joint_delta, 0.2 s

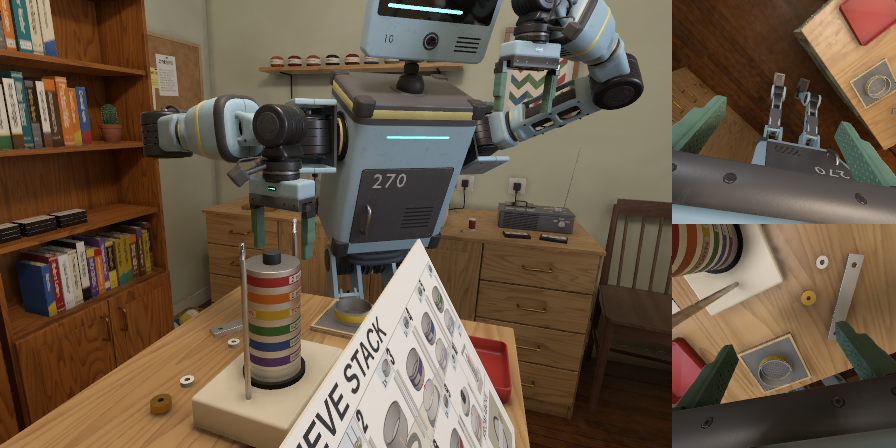R joints 114 80 -86 125 -87 95 -85, 378 -380 202, 0 0 -100, -77 -64 0, 99. L joints 137 32 -66 109 126 -115 90, 339 136 455, 0 0 -100, 0 -100 0, 110. Torso joints 444. Base. Camera 1064 -498 421, -92 29 -25, 30 95 2

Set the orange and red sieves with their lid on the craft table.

R535434511410523540380500 L498500499501499501500500
